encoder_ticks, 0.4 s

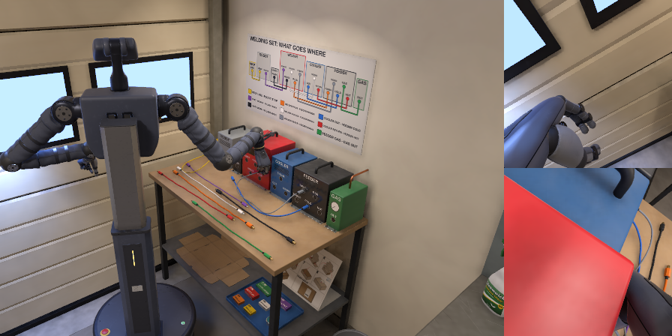R joints -6 34 43 82 16 -100 112, 289 -665 941, 42 11 -90, -80 -43 -42, 10, tips 13 35 124, 23 60 125, 8 60 124, -10 43 56, -22 42 51. L joints -5 53 -61 143 -24 -92 104, 288 202 986, 16 -11 -98, -86 -50 -9, 23, tips 15 -27 125, 24 -66 126, 7 -66 125, -10 -40 66, -22 -40 59. Torso joints 883. Base. Camera -1672 -213 1938, 88 -18 -44, -18 -98 3
1982,2439,2533,2975,2229,907,3319,10,13,35,124,23,60,125,8,60,124,-10,43,56,-22,42,51,1996,2650,1355,3679,1769,996,3230,23,15,-27,125,24,-66,126,7,-66,125,-10,-40,66,-22,-40,59,883,0,0,2048

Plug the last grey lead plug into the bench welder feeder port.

2004,2454,2523,2943,2227,924,3315,0,19,67,109,20,43,118,6,43,117,-10,43,55,-21,41,52,2001,2644,1356,3677,1773,991,3224,24,15,-28,125,24,-66,126,7,-66,125,-10,-40,66,-22,-40,60,883,0,0,2048
